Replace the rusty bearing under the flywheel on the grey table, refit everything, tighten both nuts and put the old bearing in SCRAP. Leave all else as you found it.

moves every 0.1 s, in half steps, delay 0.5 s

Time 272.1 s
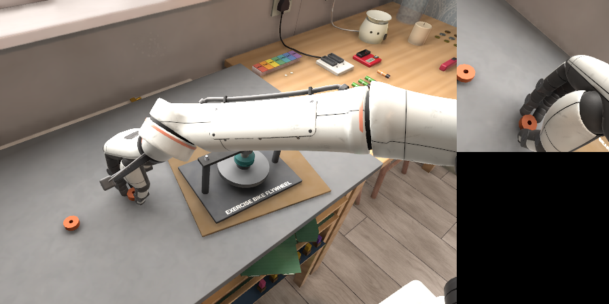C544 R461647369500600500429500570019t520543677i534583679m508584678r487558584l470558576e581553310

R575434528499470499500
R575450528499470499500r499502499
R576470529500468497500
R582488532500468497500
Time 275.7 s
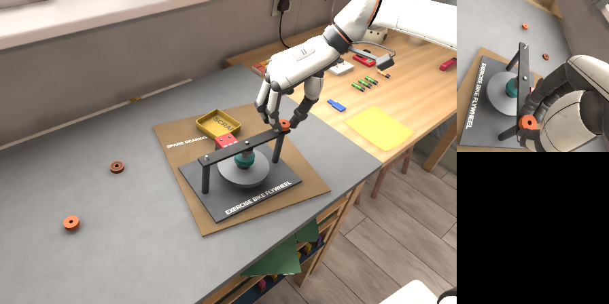C544 R541623402500600500402500481019t521543677i534583678m509584677r485561580l469560573e608547314

R498502496500540500500
R498502496503558500500
R498502496503570500500
R498502496501568501500
R499502499501562501500
R499502499503558500500
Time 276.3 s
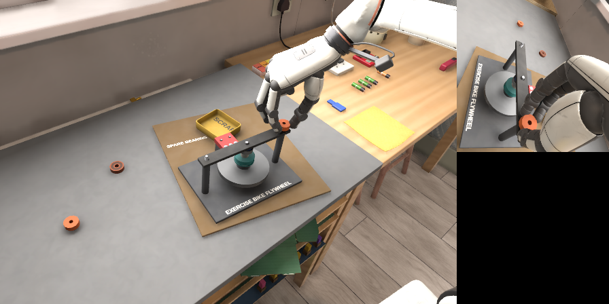C544 R541623402500600499400500495019t520543677i534582678m509584677r485561580l469560573e610546310

R500504497503556500500
R498504496503554500500
R498504496501542499500
R498504496501520499500
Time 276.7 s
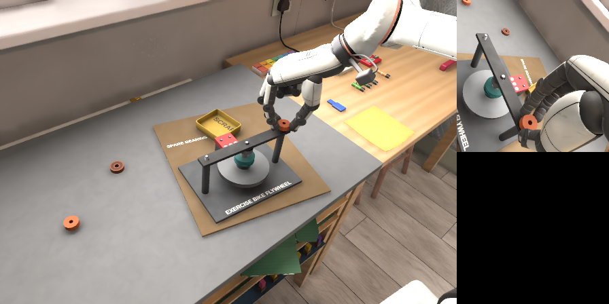C544 R541623402500600499409500543019t520543677i534582678m509585678r485561580l469560573e615545296

Rt505517496i497490497
R498502496501500499500
hold
hold
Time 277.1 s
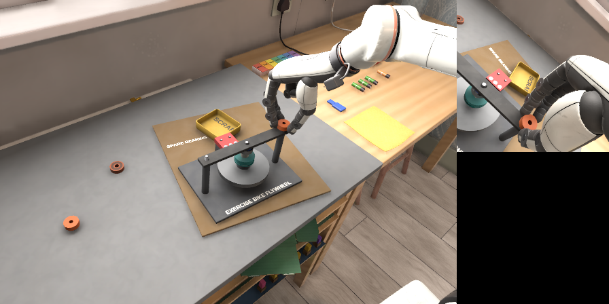C544 R541623402500600499432500574019t520544677i534582678m509585678r485561580l469560573e619546290

Rt502509498i499494498m500496499
R498504496500498500500t500501500i500499500m500499500
Rt500499500i500501500m500501500
R498504496500498500500t500499500i500502500m500502500
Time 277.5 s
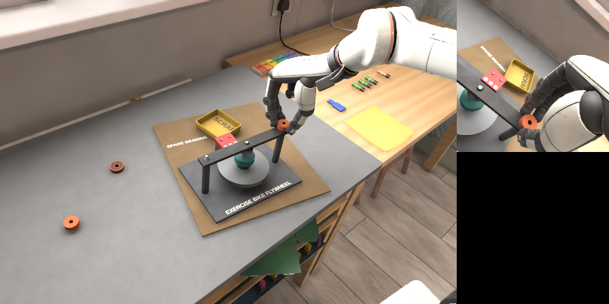C544 R541623402500600500434500575019t521544677i534583679m509585678r485561580l469560573e619546289

Rt500498500i500502500m500503500
R499504499500496500500t500498500i500503500m500503500
R494502503t501493499i500511499m500509500r500499502l500499502
R490500508t501492499i500513499m500511500r500499505l501497507
R489500509t501493499r500498505l500498505
